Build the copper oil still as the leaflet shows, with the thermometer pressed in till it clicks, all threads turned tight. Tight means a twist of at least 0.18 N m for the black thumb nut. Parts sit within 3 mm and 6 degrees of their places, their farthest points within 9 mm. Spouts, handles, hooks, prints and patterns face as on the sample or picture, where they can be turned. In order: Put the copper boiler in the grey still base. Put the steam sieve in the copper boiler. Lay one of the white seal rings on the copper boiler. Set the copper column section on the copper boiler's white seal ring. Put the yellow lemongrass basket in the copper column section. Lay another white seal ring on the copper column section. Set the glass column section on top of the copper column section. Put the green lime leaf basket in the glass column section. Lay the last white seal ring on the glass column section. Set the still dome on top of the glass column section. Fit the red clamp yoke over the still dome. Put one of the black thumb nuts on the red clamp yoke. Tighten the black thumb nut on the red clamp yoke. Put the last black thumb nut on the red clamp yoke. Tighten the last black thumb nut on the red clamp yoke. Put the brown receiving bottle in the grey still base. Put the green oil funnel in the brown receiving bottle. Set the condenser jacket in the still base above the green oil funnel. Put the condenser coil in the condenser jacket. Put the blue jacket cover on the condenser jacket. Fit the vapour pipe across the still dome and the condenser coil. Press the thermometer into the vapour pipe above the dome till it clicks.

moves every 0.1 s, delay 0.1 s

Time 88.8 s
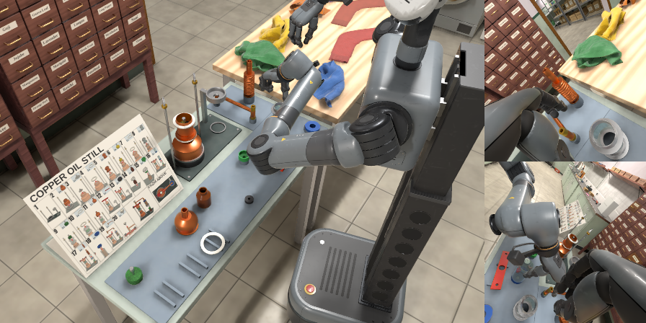C548 R549708574500600500413500452009t517534623i525560624m506559625r487540567e651634571 L530754563499600499560500420096t517510623i529397624m506396625r487460566e518717458

L508531511
L502524502e504505500
L499515499
L499506499
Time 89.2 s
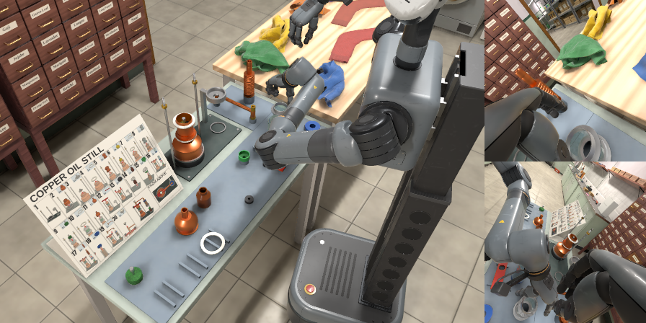C548 R549708574500600500413500452009t517534623i525560624m506559625r487540567e651633571 L533766567499600500557500418096t517510623i529397624m506396625r487460566e521719460

hold
hold
hold
hold
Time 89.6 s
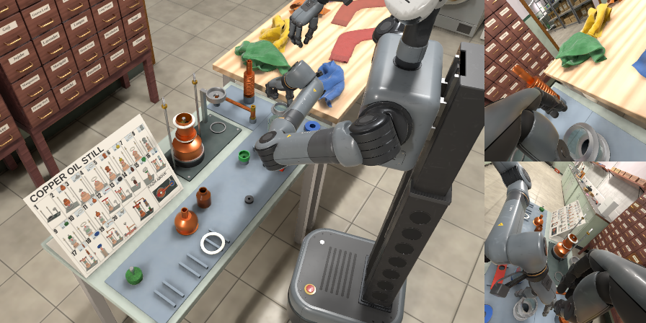C548 R549708574500600500413500452009t517534623i525560624m506559625r487540567e651633571 L533766567499600500557500418096t517510623i529397624m506396625r487460566e521720459

L500508500500501500500t500496501i499506501m500504500
L500516500
L500519500t500495501i500505500m500504500
L500519500t500495500i500503499m500505500
